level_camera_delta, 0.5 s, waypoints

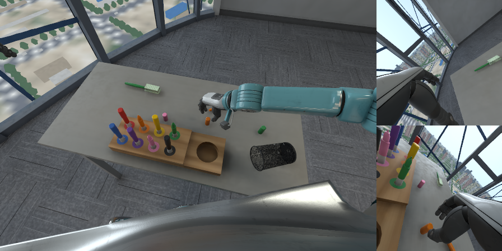R 79 545 370, -4 100 4, -67 -6 74, 37, tips 15 21 125, 21 73 126, 4 72 126. L -493 307 349, 0 99 14, 1 14 -99, 96, tips 15 12 123, 21 -106 124, 4 -106 125. Base. Head -10 60. Camera 616, 0 86 51, 100 0 0

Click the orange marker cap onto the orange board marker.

R500535499500500500484t500507500i500493500m500494500 L500500500 B500500500
